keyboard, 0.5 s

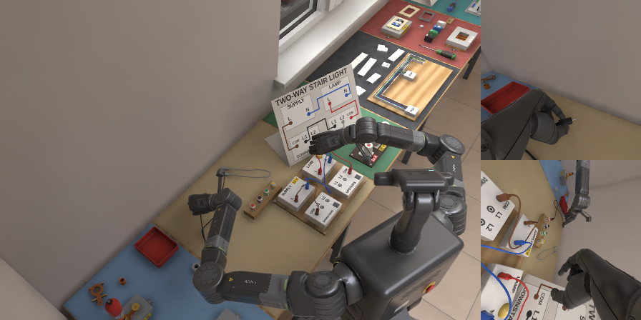R 252 1188 1013, -28 77 58, -90 -1 -43, 15, tips 15 26 125, 15 68 125, 7 44 74, -10 40 66, -21 39 60. L -202 1323 878, -10 84 54, 99 5 11, 0, tips 16 -35 124, 16 -57 125, 7 -44 69, -10 -41 61, -21 -40 56. Base. Camera 1379, -2 78 63, 100 3 0

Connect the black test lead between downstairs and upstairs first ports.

R> x1 L> d29 r67 s12 k12 e22 j20 x1 thumb 1 3 1 index 0 -1 1 middle 0 0 -5 ring -1 -1 -4 little 0 -1 -2
